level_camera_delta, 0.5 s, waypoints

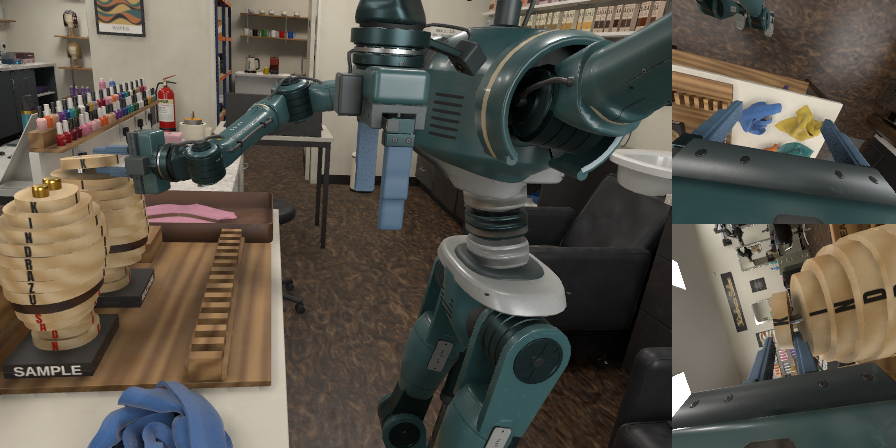R -420 221 896, -97 8 23, 7 100 -2, 26. L 47 133 461, 0 100 0, 13 0 -99, 110. Base. Camera 1324, 2 34 94, 100 -6 0

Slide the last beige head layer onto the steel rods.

R522500495497500489499 L500500500
